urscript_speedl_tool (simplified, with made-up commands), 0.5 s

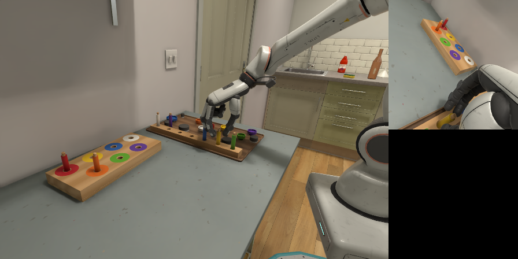R 102 314 731, -4 100 0, -100 -4 -3, 24, tips 21 44 177, 33 89 178, 9 89 178, -14 57 94, -30 56 84. Base. Camera 1248, 1 39 92, 100 -3 0

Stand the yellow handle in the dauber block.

speedl(in_tool([0.001, 0.000, 0.005, 0.00, 0.00, 0.00]), a=5)
rq_move(241)
set_thumb([0.000, 0.014, 0.000])
set_index([0.000, -0.023, 0.000])
set_middle([0.000, -0.018, 0.000])
set_ring([0.000, 0.000, 0.000])
set_little([0.000, 0.000, 0.000])
set_base([0.000, 0.000, 0.000])
